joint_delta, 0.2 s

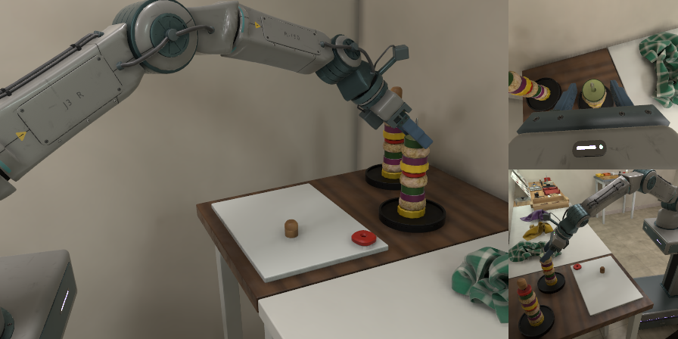R joints -33 59 -7 51 -28 34 -131, 816 336 179, 71 -1 -71, 0 -100 1, 63. Torso joints 541. Camera 395 -552 494, 11 93 -36, 99 -14 -6

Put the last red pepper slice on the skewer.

R492485492530495488513500
